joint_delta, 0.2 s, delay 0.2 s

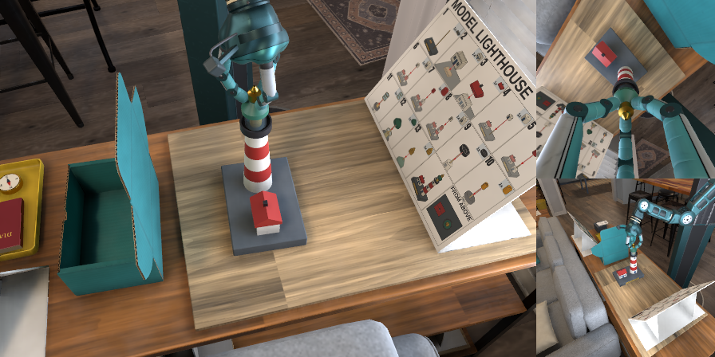R joints 86 30 85 24 -83 144, 157 -501 276, -1 1 -100, -69 72 1, 22, tips 0 -19 152, 16 9 153, -17 10 152. Torso joints 836. Base. Camera 343 -1026 792, -18 57 -80, 96 29 -1

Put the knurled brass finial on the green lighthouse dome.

R529602310669287040501t500500500i501500499m500500500 B500500500
